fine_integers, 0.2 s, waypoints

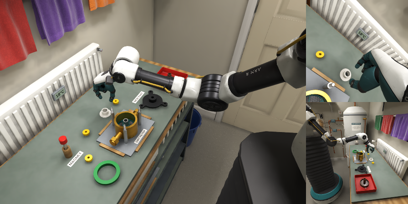R 563 -465 128, 0 1 -100, 95 -30 0, 19, tips 15 23 124, 15 71 126, 7 44 74, -10 40 66, -21 39 59. Base. Camera 336 234 756, 3 -74 -67, -100 -6 2
56255,-46457,12807,-25265,-18504,-108,1947,1496,2295,12426,1542,7113,12573,651,4371,7427,-981,3992,6600,-2142,3889,5936,0,0,0

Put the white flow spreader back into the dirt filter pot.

57989,-47988,9804,-25750,-17955,3,1970,1511,2298,12428,1536,7122,12571,571,4373,7374,-985,3993,6578,-2073,3900,5886,-3,-14,-2
